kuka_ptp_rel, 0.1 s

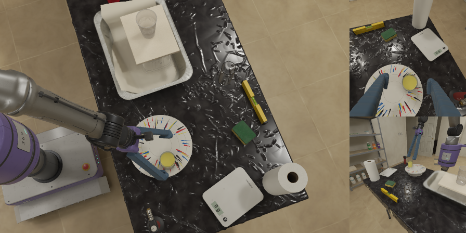R joints 24 29 123 8 7 -7, 673 -281 213, 33 -13 -94, -42 -91 -2, 130. Torso joints 201. Camera 648 -492 1479, 9 26 -96, 95 -32 0

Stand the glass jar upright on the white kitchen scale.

PTP_REL {A1 0.04, A2 0.03, A3 0.03, A4 0.19, A5 -0.06, A6 -0.22}
